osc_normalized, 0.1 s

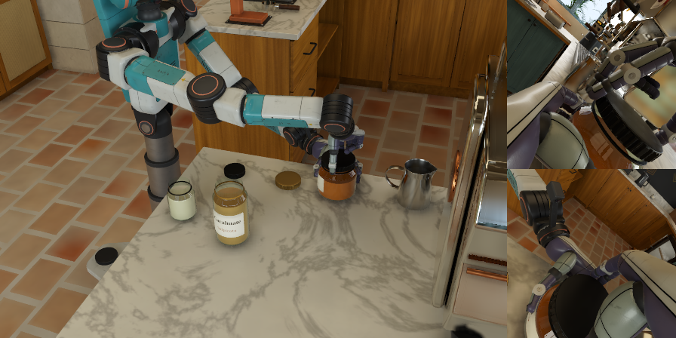R 668 -209 107, 0 0 -100, 9 100 0, 93, tips 15 -7 122, 24 101 120, 7 101 122, -9 31 79, -18 32 70. L 672 -200 53, 30 -94 -15, -95 -31 0, 93, tips 15 15 120, 21 -96 121, 4 -94 123, -13 -94 120, -28 -89 104. Camera 877 -1378 909, -29 76 -58, 94 34 -4

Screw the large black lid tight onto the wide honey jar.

[0.000, 0.000, 0.000, 0.000, 0.000, 0.000, -0.49, 0.001, 0.012, 0.000, 0.000, -0.013, 0.005, 0.000, 0.000, 0.000, 0.000, 0.000, 0.000, 0.000, 0.000, 0.000, 0.000, 0.000, 0.000, 0.000, 0.000, 0.000, -0.73, 0.000, -0.008, 0.000, 0.000, 0.000, 0.000, 0.000, 0.007, 0.000, 0.000, 0.000, 0.000, 0.000, 0.000, 0.000]
